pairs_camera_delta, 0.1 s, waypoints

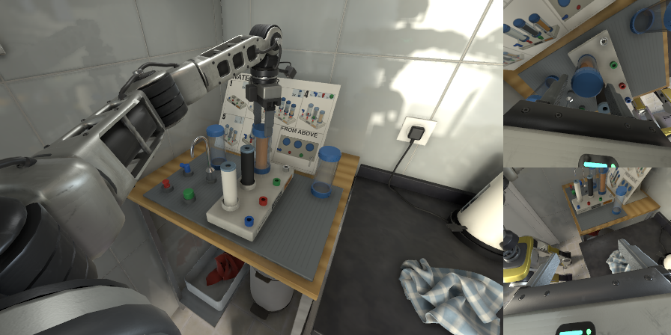R 371 77 117, -58 16 80, 65 -50 57, 110. L 31 -117 608, 0 82 58, 33 54 -77, 69. Base. Head 41 35. Camera 1308, 0 -82 -58

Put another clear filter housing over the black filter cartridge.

L: position x=+0 y=-11 z=-8 rotation rx=+0.0 ry=-26.4 rz=-18.8 | base forward=+0 left=+0 turn_left=+0.1 | head pan=-0.2 tilt=+0.0
